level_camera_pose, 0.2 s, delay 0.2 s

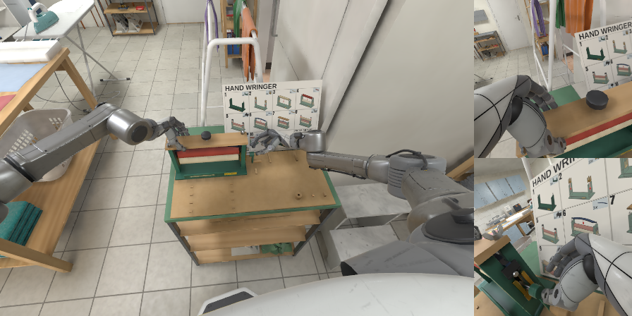R 81 669 575, -81 50 -30, -35 0 94, 29, tips 15 28 134, 26 73 135, 6 73 135, -11 44 71. L -193 568 523, 42 91 4, 9 0 -100, 50, tips 13 -17 134, 25 -84 135, 6 -84 135, -11 -84 132. Base. Head -17 52. Camera 754, 0 79 62, 100 0 0
R520667394419550470465500594029t500500500i500500500m500500500r500500500 L452642381542591504509500400050t500500500i500500500m500500500r500500500 B500500500 E500500

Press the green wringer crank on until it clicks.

R517667393419550470465500594030 L452642381542591504509500400036t499474494i499515497m500508498r500504499
